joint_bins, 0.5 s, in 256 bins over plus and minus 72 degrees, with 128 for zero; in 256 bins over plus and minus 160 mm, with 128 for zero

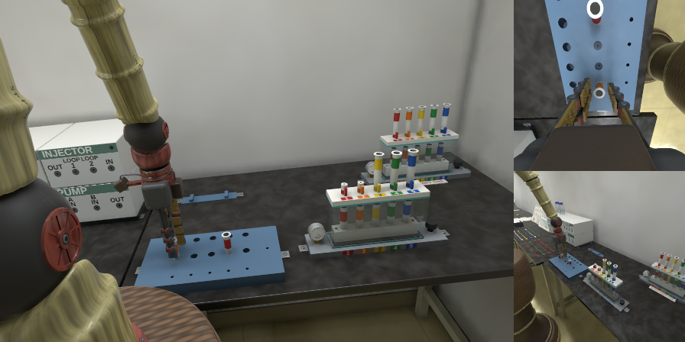R joints 21 6 45 107 0 21 86, 424 -147 871, 1 0 -100, -96 29 -1, 35. Torso joints 257. Base. Camera -278 -142 1352, 86 -28 -43, -35 -93 -9

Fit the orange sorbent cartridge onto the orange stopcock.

128 128 128 128 128 128 128 13 128 128 128 128
